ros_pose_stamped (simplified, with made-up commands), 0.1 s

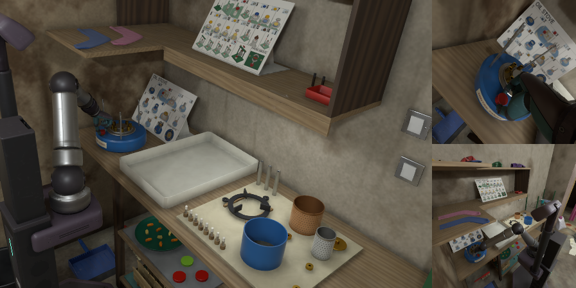R 428 490 91, 0 0 -100, 95 30 0, 13, tips 14 28 124, 15 66 125, 7 45 63, -10 43 55, -22 42 51. Base. Camera -363 -1188 1008, 61 64 -46, 75 -65 9
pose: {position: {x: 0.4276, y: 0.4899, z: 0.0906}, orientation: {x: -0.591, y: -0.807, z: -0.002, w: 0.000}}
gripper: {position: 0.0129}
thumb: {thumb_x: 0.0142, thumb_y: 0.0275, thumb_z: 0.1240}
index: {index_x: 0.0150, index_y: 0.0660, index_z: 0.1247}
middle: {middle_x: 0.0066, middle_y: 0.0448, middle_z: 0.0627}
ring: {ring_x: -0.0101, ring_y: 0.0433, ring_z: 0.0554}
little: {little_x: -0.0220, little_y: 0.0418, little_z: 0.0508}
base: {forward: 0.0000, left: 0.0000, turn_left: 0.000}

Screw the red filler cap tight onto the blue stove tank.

pose: {position: {x: 0.4272, y: 0.4892, z: 0.0878}, orientation: {x: -0.672, y: -0.741, z: 0.000, w: -0.002}}
gripper: {position: 0.0000}
thumb: {thumb_x: 0.0163, thumb_y: 0.0407, thumb_z: 0.1209}
index: {index_x: 0.0175, index_y: 0.0536, index_z: 0.1221}
middle: {middle_x: 0.0066, middle_y: 0.0445, middle_z: 0.0629}
ring: {ring_x: -0.0103, ring_y: 0.0436, ring_z: 0.0552}
little: {little_x: -0.0216, little_y: 0.0418, little_z: 0.0508}
base: {forward: -0.0001, left: -0.0002, turn_left: 0.000}
